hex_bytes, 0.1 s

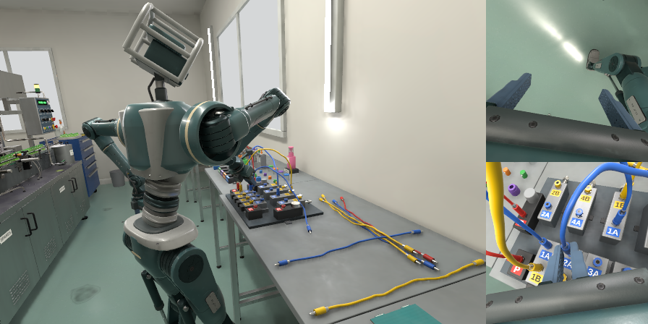R 21 370 1171, 46 73 50, 73 0 -68, 12. L -515 542 1188, 1 100 -1, 73 -2 -68, 110. Base. Camera 1332, -1 22 97, 100 6 0

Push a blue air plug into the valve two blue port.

7E681381D800800800FED800800800800800800000800800800
